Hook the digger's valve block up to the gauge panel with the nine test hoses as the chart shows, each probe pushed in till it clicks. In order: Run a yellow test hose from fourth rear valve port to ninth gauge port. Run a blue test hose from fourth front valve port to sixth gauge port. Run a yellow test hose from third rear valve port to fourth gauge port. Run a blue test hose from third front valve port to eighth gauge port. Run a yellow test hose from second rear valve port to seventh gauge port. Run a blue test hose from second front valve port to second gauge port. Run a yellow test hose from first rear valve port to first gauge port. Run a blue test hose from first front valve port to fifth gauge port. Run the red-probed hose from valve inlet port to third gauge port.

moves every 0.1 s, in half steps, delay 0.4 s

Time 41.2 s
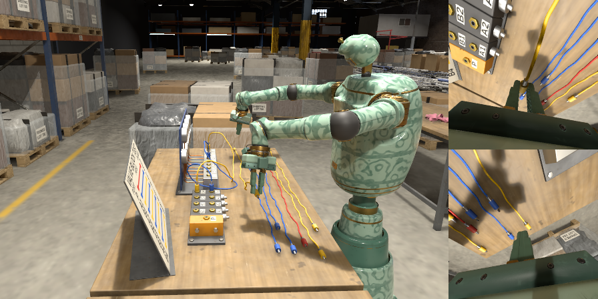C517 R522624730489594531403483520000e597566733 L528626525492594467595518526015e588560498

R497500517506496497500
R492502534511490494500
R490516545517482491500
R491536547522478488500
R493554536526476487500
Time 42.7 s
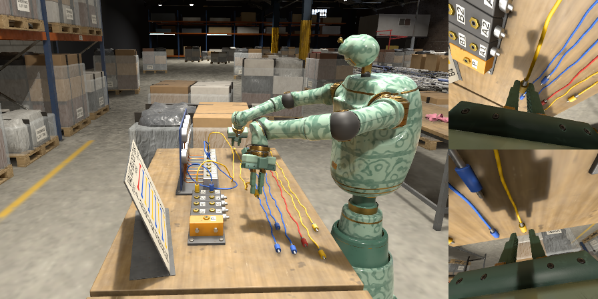C517 R519644742493582557401500487024e591576725 L528626525492594467595517526015e588560498

R499514525500498500500
R497530549
R499536547
R498530529
R498522511
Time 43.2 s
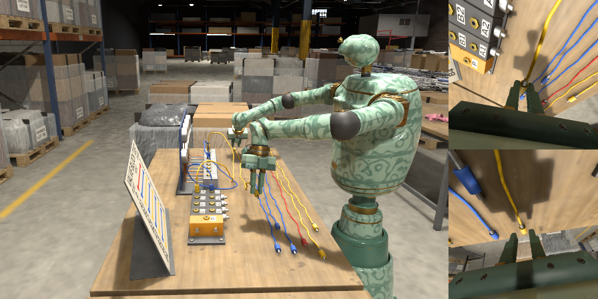C517 R519645742492582557401500487024e591577725 L528626525492594467595517526015e588560498

R501518504
R502512502
hold
R500502500
R500502500500500500476
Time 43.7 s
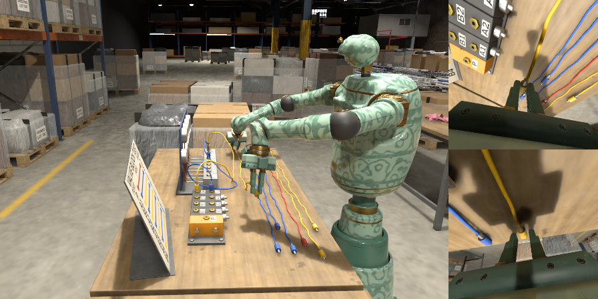C517 R518653750492582557401500486024e590580723 L528626524492594467595517526015e588560498

hold
hold
hold
hold
hold
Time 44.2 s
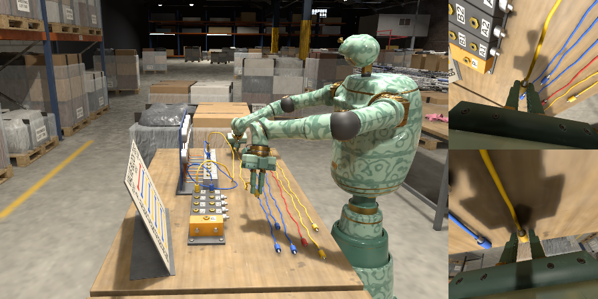C517 R518654751492582557401500486015e590581722 L528626524492594467595517526015e588560498

R503476493494502501500 L500484508503498504500
R503450485489506504500 L497468517507494507500
R504420471482514512500e521454535 L497452525514490509500
R505406454474518515500e523448536 L496444531519486513500
R506404440471520516500 L495440538521486514500
R507410429470522514500 L494442544522486516500
R505420420471522516500 L491446549520484517500
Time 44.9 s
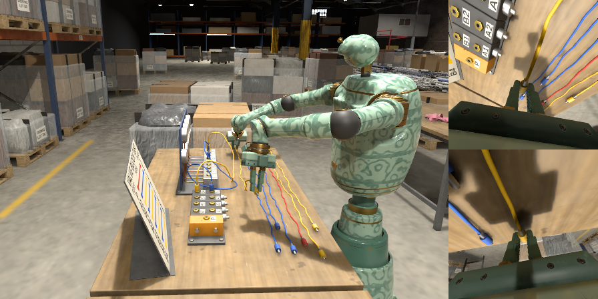C517 R519647748491585553401497489015e593576727 L528622527490595470594519529015e589557497

R505428411471520516500 L485452548520484517500
R503438402469520516500 L467460541521486514500
R504446397469522516500 L449468530522486516500
R504454393471522516500 L439474520522484516500
R503460391471520516500 L436478515522484516500
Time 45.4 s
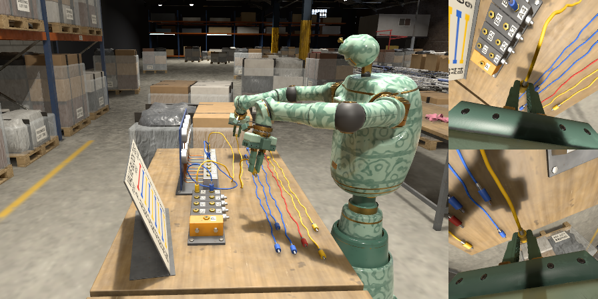C517 R520625731485593532402481510015e598566733 L526608538479597486585525545015e590552496

R502464387469520516500 L433480511522486518500
R500468386469520516500e488488492 L430482508520486519500
R494468387469520516500 L429484504520484517500
R487468391469520516500 L429484502520484517500
R478468390469520516500 L429486504522484518500
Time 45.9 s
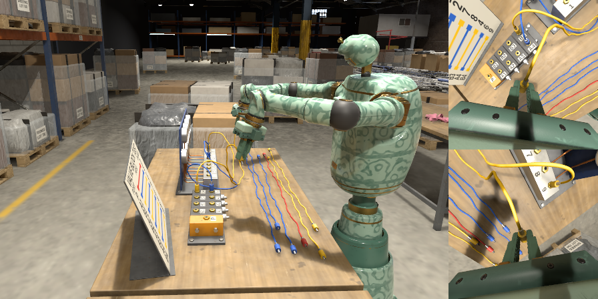C517 R520612704474596511410472534015e598563733 L512600545467594501575526561015e587553500

R471468394471520516500 L429486504520486519500
R460466398471520518500 L429486502520484519500
R447468406471520518500 L429490502520484519500
R432470415471520518500 L427492500522484518500
R420472426471518518500 L431500499520484517500
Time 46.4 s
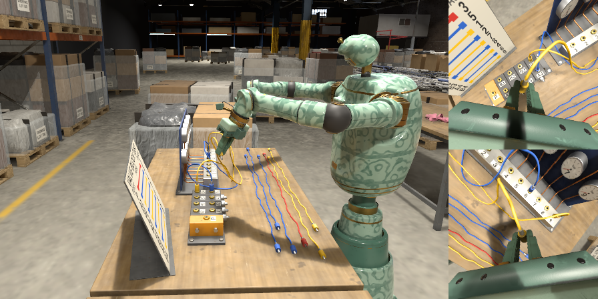C517 R517604675461592491423472557015e591562728 L493596546453587512562523575015e582556506

R412474434469520518500 L442520497520484517500e490520522
R407478441469520518500 L456542496520484519500
R403488450471520520500 L475560497520486519500
R407506461473520520500 L493568497522486516500
R433548481473520518500e492544469 L504572499519486515500
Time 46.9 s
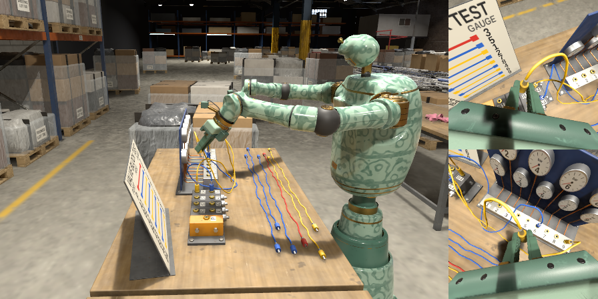C517 R500596652445580477438480576015e579564715 L475595547439576520547516587015e577561514

R467586496476518515500 L510570500517488513500
R495604505480514514500 L515566503514490511500
R511600504484510511500 L516560501512492510500
R519586502489508508500 L518550500507494507500
R523570502 L518540500
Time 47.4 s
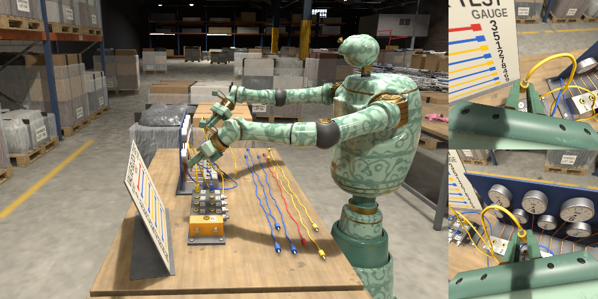C517 R478601642430564470456493589015e575574703 L470611546426563523534505594015e581573510

R521550504 L516530501
R519534502500500500500 L513520502
R513518502 L508510500
R504506501
hold
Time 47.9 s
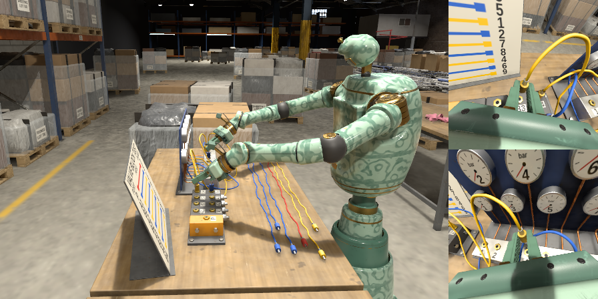C517 R481623643423556469463500593015e580588705 L475625547421556524529500596015e585581508

hold
hold
R500514498 L496512503
R500528498498500500500 L494526503502498502500
R500530498 L496530503
